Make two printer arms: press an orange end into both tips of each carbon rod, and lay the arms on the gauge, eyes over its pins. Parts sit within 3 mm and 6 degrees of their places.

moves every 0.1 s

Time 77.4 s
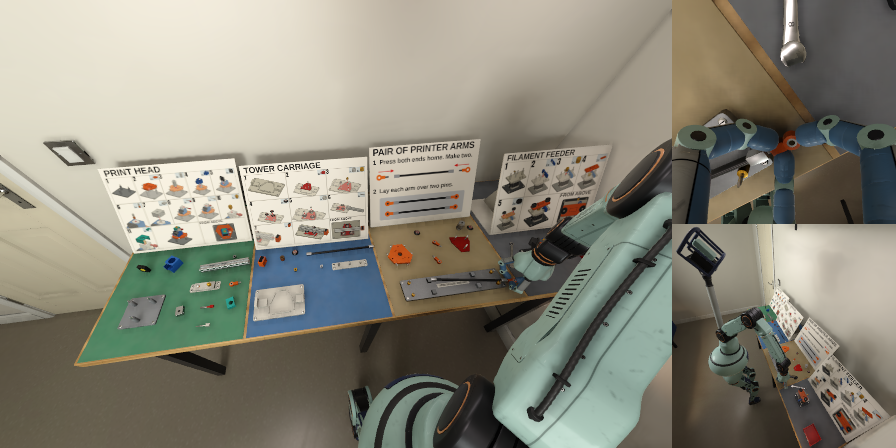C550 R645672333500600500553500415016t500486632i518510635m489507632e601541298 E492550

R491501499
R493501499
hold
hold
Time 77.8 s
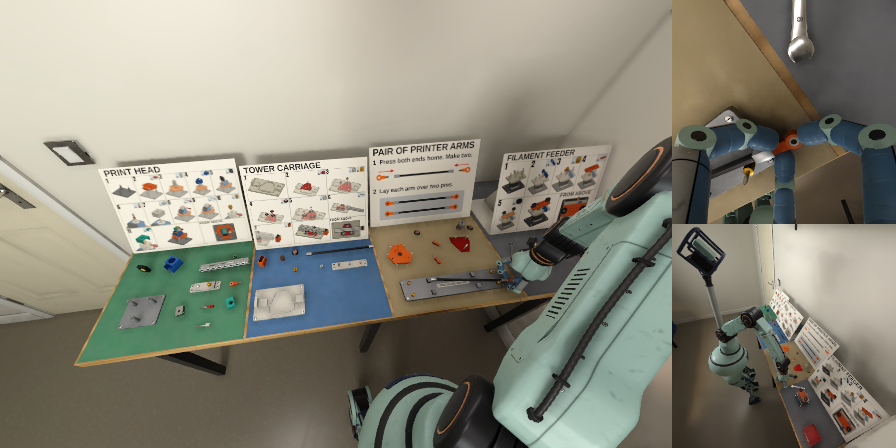C550 R643672333500600500553500415016t500486632i519511636m489507632e600541298 E492550

R501501499500502501500
R505501499500505501500
R507501500
R506501500
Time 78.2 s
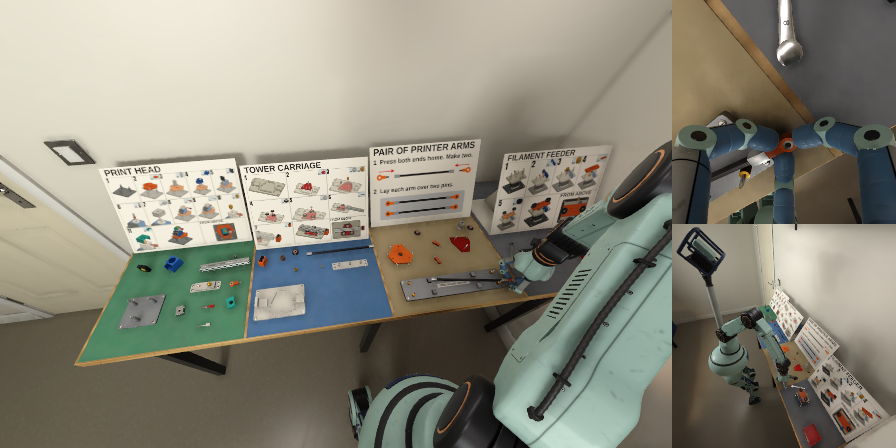C550 R645672333499600500549501413013t500486632i515508634m488507633e602542298 E492550

R504500500
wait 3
Rt500501500i498499499m501500500
Rt500501500i499500500m501500500
Rt500498500i502501500m498501500
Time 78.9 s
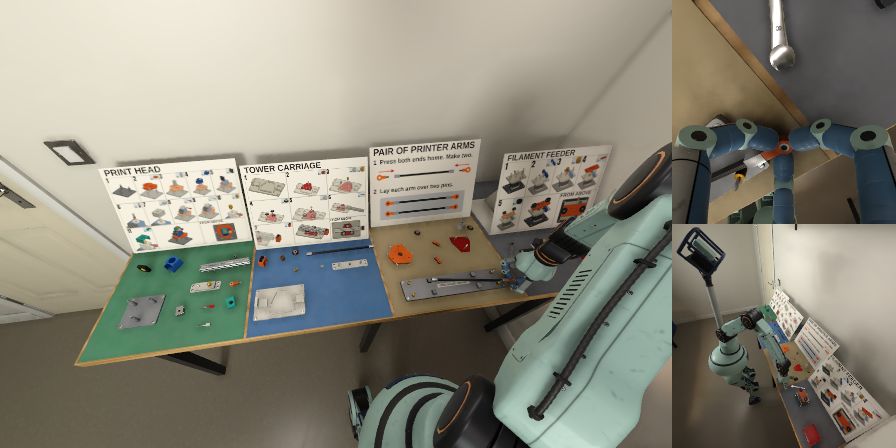C550 R647672333500600500549500413012t500486633i512507633m488507633e602542298 E492550

Rt500495500i504502500m496502500
Rt500493500i506503500m494504500
Rt500495500m495503500
Rt500498500i503502500m497502500
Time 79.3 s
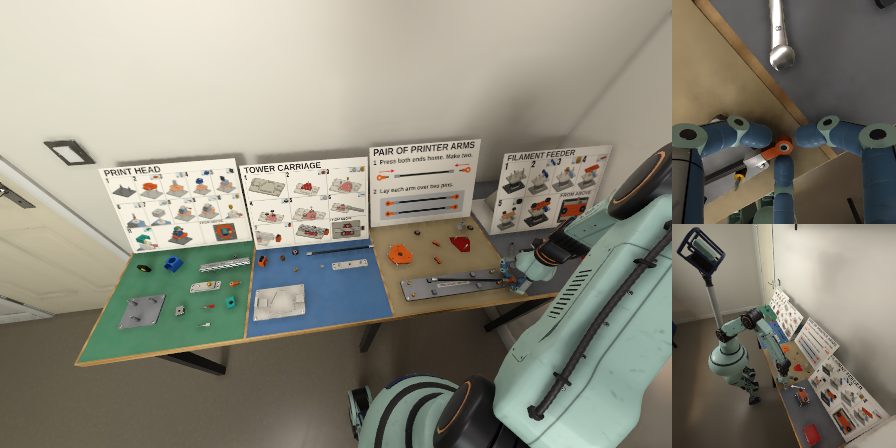C550 R647672333500600500549500413024t500480632i517510633m482510633e602542298 E492550

hold
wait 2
R500492500
R498483500500498499500
R489476500501484497500
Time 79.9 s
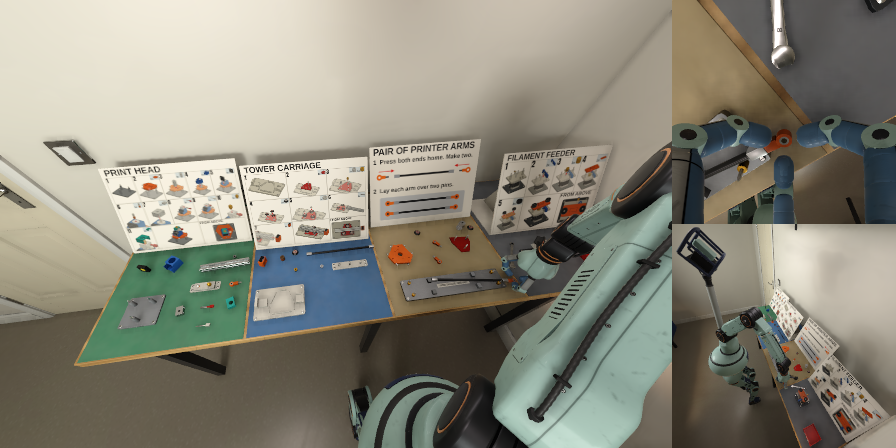C550 R646670333500600500549500413025t500480633i518510633m482510633e601540297 E492550

R478473500503469496500
R470478500504459494500
R464485500505454492500
R462491500504453491500
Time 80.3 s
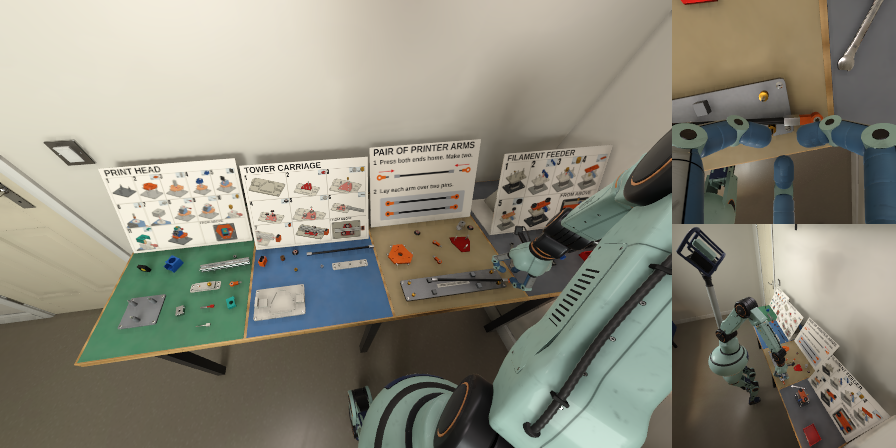C550 R635659334507599508589498454025t500480632i518510633m482510633e589528292 E492550

R461494500502452491500
R461496500499451492500
R460498500498451493500
R461499501496451495500
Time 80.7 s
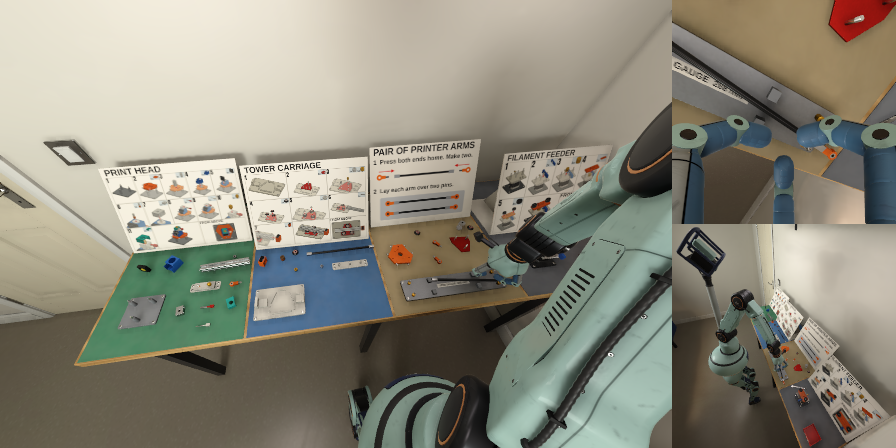C550 R618657334511598516596486524025t500480633i518510633m482510633e579522289 E492550

R461501501493451496500
R461503502491451498500
R461505502490452500500
R462508502490451501500
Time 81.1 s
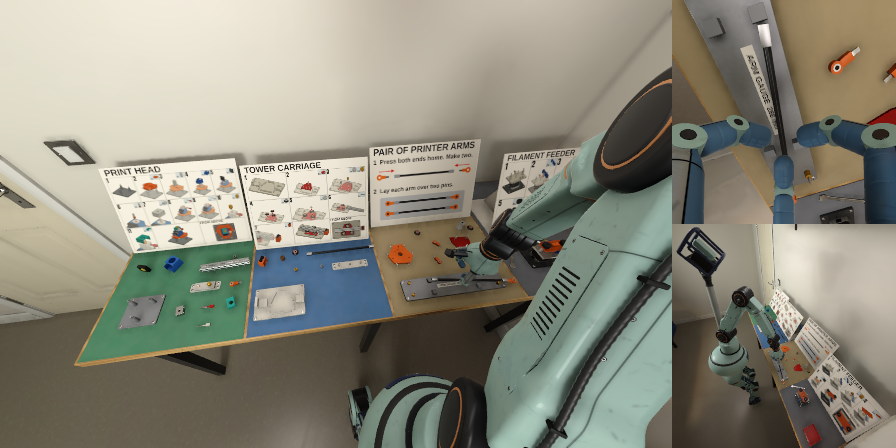C550 R600658334505599509554490584025t500480633i518510633m482510633e572521291 E492550

R465512502491454501500
R475515502494465502500
R485516501496477502500
R494510500498489501500
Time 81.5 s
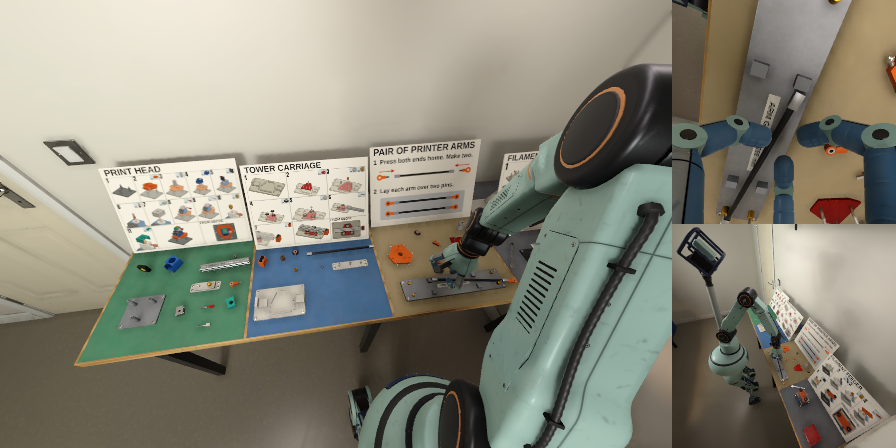C550 R589664335500600500503500600025t500480632i518510633m482510633e570525297 E492550

hold
R500500500
hold
R500501501
R501508502500501500500
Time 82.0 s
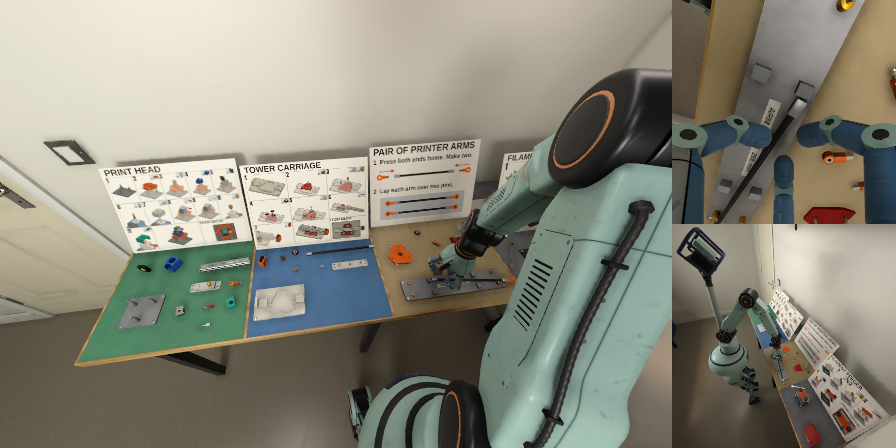C550 R588665335500600500500500600025t500480633i518510633m482510633e570525298 E492550

R502515502
R501516501
R500512501
R500509500
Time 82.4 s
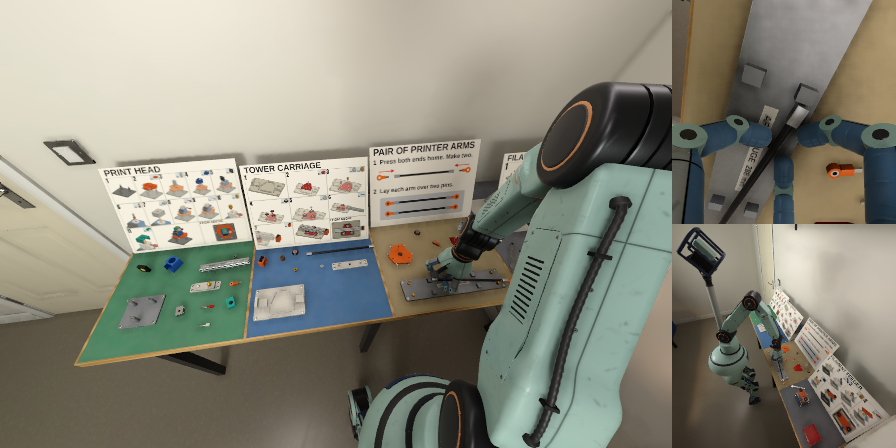C550 R589671335500600500501500600025t500480632i518510633m482510633e571529302 E492550

R500506500
hold
hold
Rt500505501i496498501m504498501
hold
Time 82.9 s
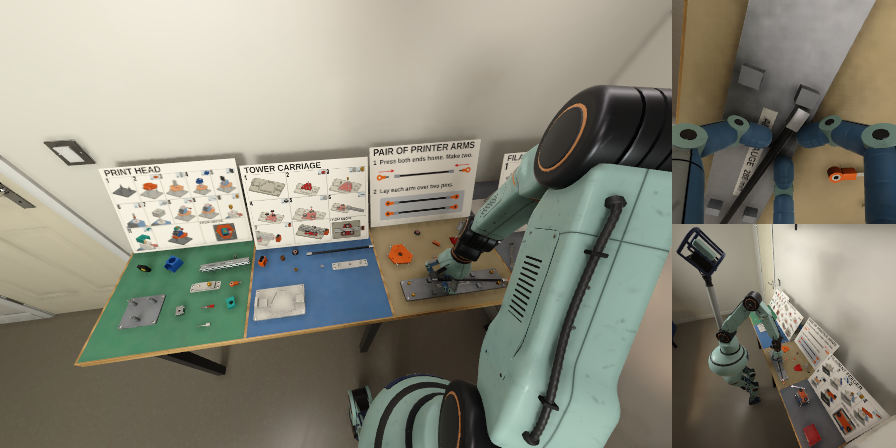C550 R589672336500600500501500600023t500481632i517510632m483510632e572530303 E492550

hold
Rt500504500i496498500m504498500
Ri496498500m504498500
Rt500503500i496498500m504498500
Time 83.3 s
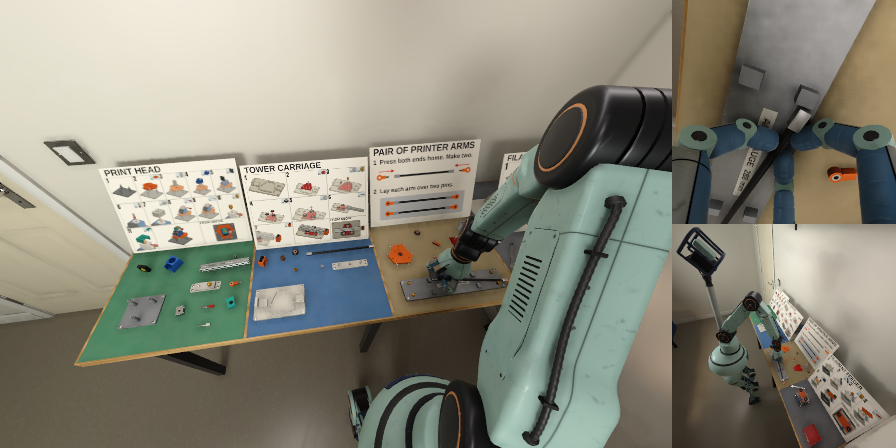C550 R589672336500600500501500600013t500486632i513508632m487508632e572530303 E492550

R500503500t500498500i496498500m504498500
Ri496497500m504497500
hold
Rt500499501i497497501m503497501
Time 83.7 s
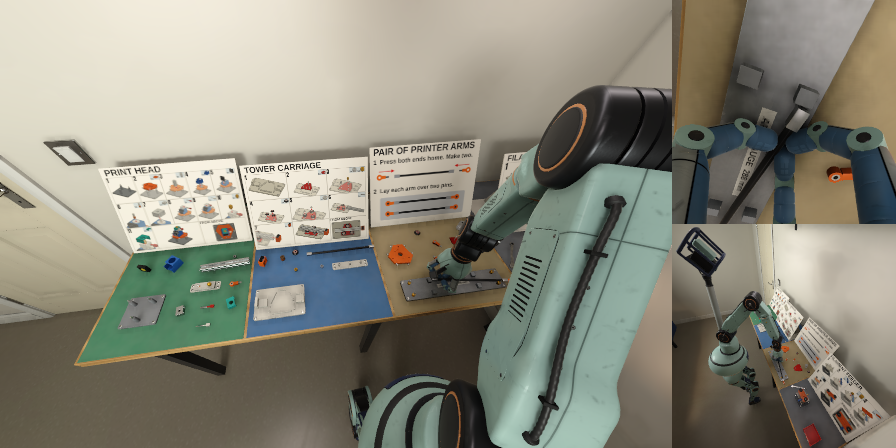C550 R589672336500600500501500600007t500485632i508505632m492505632e572530303 E492550

Ri497497501m503498501
Ri497497501m503497501
Ri500499500m500499500
Rt500509495i490494491m510494491
Rt500516488i481489480m519489480
Rt500521484i475486472m525486472
